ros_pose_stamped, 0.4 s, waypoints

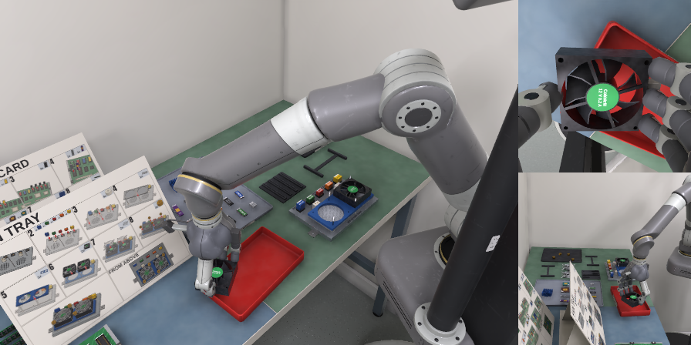R 233 526 107, 4 -2 -100, 88 -48 5, 74, tips 0 -51 176, 30 46 178, 0 46 178, -30 46 178. Base. Camera -386 576 885, 75 -19 -63, -27 -96 -3
pose: {position: {x: 0.2333, y: 0.5263, z: 0.1065}, orientation: {x: 0.860, y: 0.510, z: 0.014, w: 0.020}}
gripper: {position: 0.0744}
thumb: {thumb_x: 0.0000, thumb_y: -0.0514, thumb_z: 0.1757}
index: {index_x: 0.0303, index_y: 0.0462, index_z: 0.1781}
middle: {middle_x: 0.0000, middle_y: 0.0463, middle_z: 0.1782}
ring: {ring_x: -0.0303, ring_y: 0.0464, ring_z: 0.1780}
base: {forward: 0.0000, left: 0.0000, turn_left: 0.000}

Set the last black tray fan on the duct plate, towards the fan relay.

pose: {position: {x: 0.2926, y: 0.3975, z: 0.1249}, orientation: {x: 0.755, y: 0.655, z: 0.017, w: 0.020}}
gripper: {position: 0.0594}
thumb: {thumb_x: 0.0000, thumb_y: -0.0312, thumb_z: 0.1728}
index: {index_x: 0.0303, index_y: 0.0353, index_z: 0.1766}
middle: {middle_x: 0.0000, middle_y: 0.0355, middle_z: 0.1767}
ring: {ring_x: -0.0303, ring_y: 0.0357, ring_z: 0.1769}
base: {forward: -0.0001, left: 0.0000, turn_left: 0.000}
